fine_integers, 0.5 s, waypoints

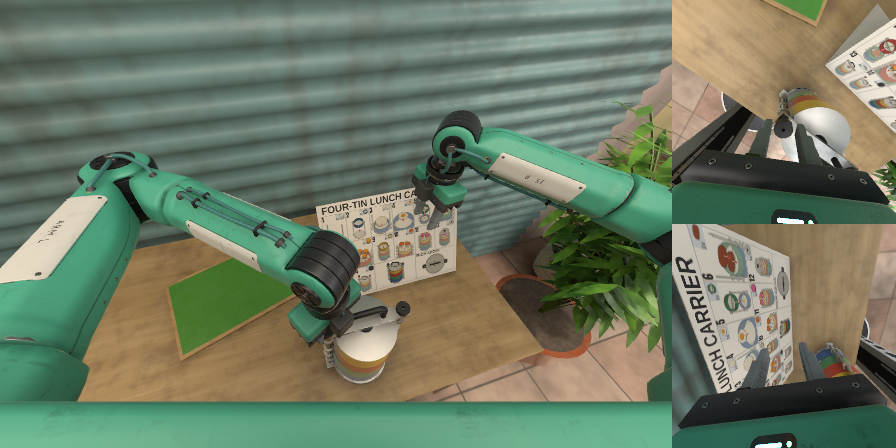R 547 -215 282, 0 0 -100, -93 -38 0, 43. L 300 14 248, 1 0 -100, 69 -72 0, 34. Base. Head 0 48. Camera 135 -1 718, 67 0 -74, 0 -100 0
54729,-21539,28196,-26092,17494,20,4346,29984,1420,24781,29153,11705,141,3409,0,0,0,0,8364

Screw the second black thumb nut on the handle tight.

54709,-21537,28207,-26103,17500,10,4346,29914,1439,24814,29798,10001,128,1409,3,2,-1,-8,8362
